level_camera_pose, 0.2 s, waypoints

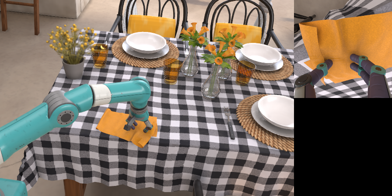R 34 852 961, 6 96 28, -89 -8 44, 31, tips 0 -26 122, 10 19 123, -10 19 123. Camera 1628, 4 59 80, 100 -7 0
R508713490506596528411492544031t500500500i500500500m500500500

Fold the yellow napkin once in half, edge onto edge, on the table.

R509713490507596527411494545045t500490500i500506500m500506500
